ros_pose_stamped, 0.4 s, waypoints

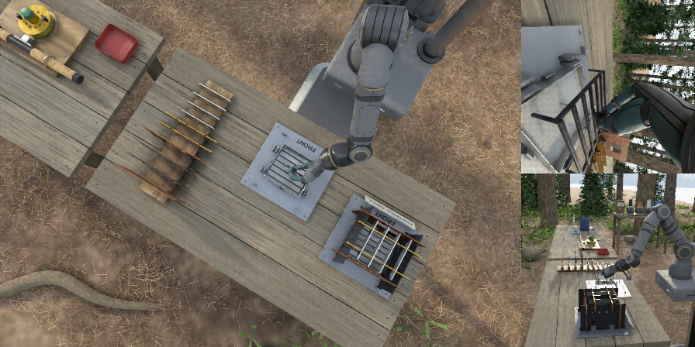R 501 -30 882, 6 -69 -72, 100 0 8, 0, tips 13 34 104, 18 43 105, 4 44 105. Base. Camera 694 -36 1919, -12 -7 -99, -51 86 0
pose: {position: {x: 0.5010, y: -0.0297, z: 0.8818}, orientation: {x: 0.665, y: 0.645, z: -0.238, w: 0.290}}
gripper: {position: 0.0000}
thumb: {thumb_x: 0.0134, thumb_y: 0.0341, thumb_z: 0.1043}
index: {index_x: 0.0180, index_y: 0.0430, index_z: 0.1055}
middle: {middle_x: 0.0041, middle_y: 0.0441, middle_z: 0.1046}
base: {forward: 0.0000, left: 0.0000, turn_left: 0.000}

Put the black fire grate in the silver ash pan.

pose: {position: {x: 0.5008, y: -0.0289, z: 0.8694}, orientation: {x: 0.657, y: 0.655, z: -0.238, w: 0.288}}
thumb: {thumb_x: 0.0212, thumb_y: 0.0671, thumb_z: 0.0842}
index: {index_x: 0.0150, index_y: 0.0190, index_z: 0.0915}
middle: {middle_x: 0.0042, middle_y: 0.0350, middle_z: 0.0996}
base: {forward: -0.0001, left: 0.0000, turn_left: 0.000}
